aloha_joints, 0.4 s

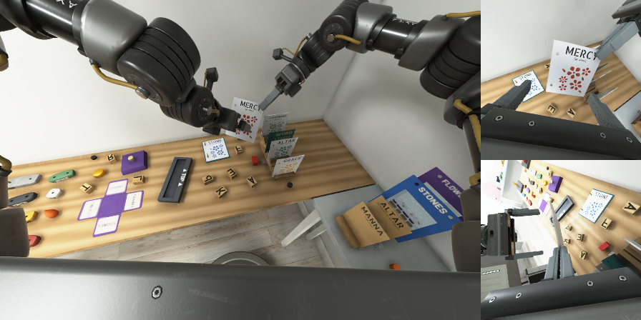R joints 107 22 -104 72 -54 58 -79, 573 -59 1097, -32 67 -67, 75 -25 -61, 2. L joints 124 15 -109 131 -62 -25 1, 510 45 1080, 63 -29 -72, -41 -91 0, 110. Torso joints 714. Base. Camera 123 2 1401, 60 2 -80, 3 -100 0
[2.164, 0.254, -1.899, 2.279, -1.081, -0.430, 0.018, 1.00, 1.860, 0.377, -1.809, 1.250, -0.944, 1.016, -1.384, 0.02, 0.714, 0.000, 0.000, 0.000]

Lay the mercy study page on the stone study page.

[2.093, 0.239, -1.917, 2.216, -1.058, -0.490, -0.059, 1.00, 1.781, 0.370, -1.706, 1.253, -0.953, 0.990, -1.225, 0.01, 0.714, 0.000, 0.000, 0.000]
